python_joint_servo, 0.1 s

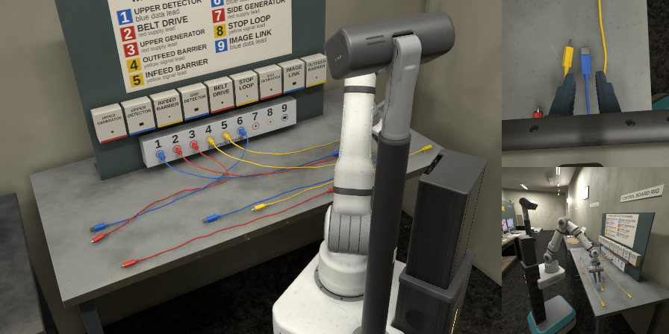R joints 66 23 113 -46 32 87, 205 -533 66, -21 -45 -87, -90 43 0, 24. Torso joints 428. Base. Camera -336 871 936, 52 -66 -54, -81 -59 -6
arm.servo_j([1.152, 0.402, 1.977, -0.800, 0.553, 1.513])
arm.gripper.move(0.024)
torso.move(0.428)
base.move(0.000, 0.000, 0.000)

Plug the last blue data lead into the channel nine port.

arm.servo_j([1.165, 0.450, 1.966, -0.845, 0.530, 1.570])
